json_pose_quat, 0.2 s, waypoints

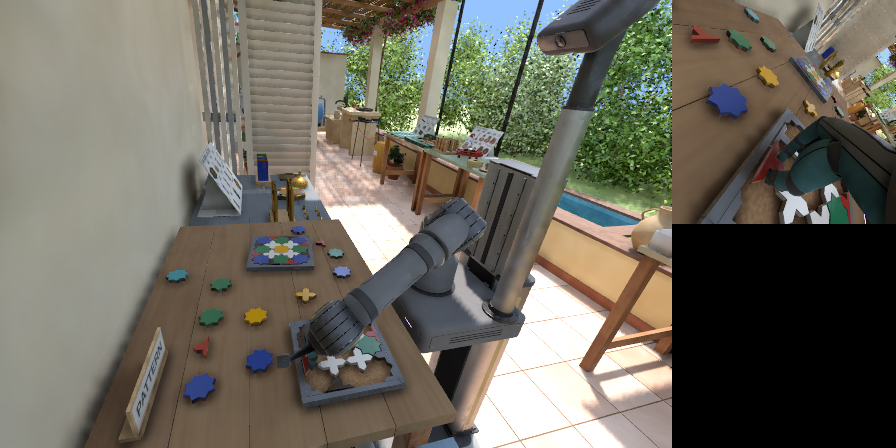R 462 221 42, 0 -1 -100, 0 -100 1, 5, tips 13 28 105, 13 53 105, 6 37 56. Base. Camera 555 651 561, -25 -87 -43, -97 25 7
{"arm": {"position": [0.462, 0.221, 0.042], "rotation": [0.003, 1.000, -0.001, 0.001], "gripper": 0.005, "thumb": [0.013, 0.028, 0.105], "index": [0.013, 0.053, 0.105], "middle": [0.006, 0.037, 0.056]}, "base": [0.000, 0.000, 0.000]}

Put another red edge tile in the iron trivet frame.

{"arm": {"position": [0.460, 0.222, 0.038], "gripper": 0.000, "thumb": [0.013, 0.034, 0.103], "index": [0.014, 0.047, 0.104]}, "base": [0.000, 0.001, 0.000]}
